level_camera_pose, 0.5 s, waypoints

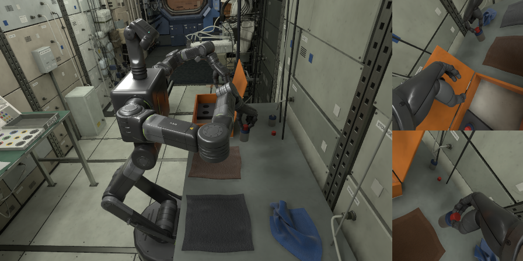R 187 585 908, 0 100 0, 94 0 35, 15, tips 15 30 124, 24 59 125, 5 62 125, -10 42 56, -22 41 51. L 102 514 1210, 0 100 1, -77 -1 64, 41, tips 15 -19 124, 24 -75 125, 6 -75 125, -10 -40 66, -22 -39 59. Base. Camera 797, -4 55 84, 100 7 0
R547646477500600500594500535015t500500500i500500500m500500500r500500500l500500500 L526628552500600501423499564041t500500500i500500500m500500500r500500500l500500500 B500500500

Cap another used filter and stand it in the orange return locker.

R546646477500600500594500535001t501521493i498490497m500489496 L525628552500600501423499564042t500501500l501500500 B485509500
